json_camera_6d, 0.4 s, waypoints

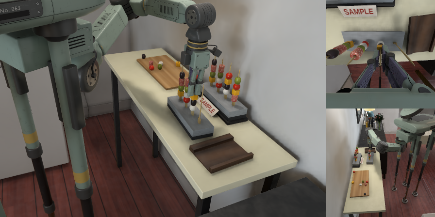R 101 -64 979, -3 85 53, 34 51 -79, 6. Base. Camera 598, 4 -85 -53
{"arm": {"position": [0.101, -0.064, 0.979], "rotation": [0.940, -0.153, 0.305, 0.340, 0.506, -0.793], "gripper": 0.006}, "base": [0.000, 0.000, 0.000]}

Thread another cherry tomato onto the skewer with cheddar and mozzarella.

{"arm": {"position": [0.142, -0.087, 0.995], "rotation": [0.950, -0.137, 0.282, 0.311, 0.509, -0.802], "gripper": 0.016}, "base": [0.000, 0.000, 0.000]}
